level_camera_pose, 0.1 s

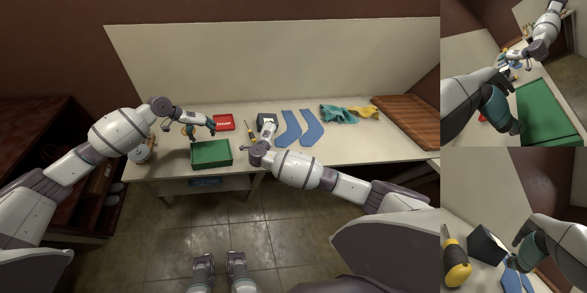R 299 639 577, 52 63 58, 24 -76 61, 16, tips 21 32 153, 23 83 155, 9 55 93. L -89 577 487, 16 99 1, -94 16 -29, 80, tips 22 -8 153, 30 -108 155, 6 -109 154. Base. Camera 733, 0 81 59, 100 0 0
R575660394552563558524424561016t500500500i500500500m500500500 L478644372516599501406516471080t500500500i500500500m500500500 B500500500

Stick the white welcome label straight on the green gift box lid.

R576662397553562558525423559016t501500500 L478644372516599501406516471081m501500500
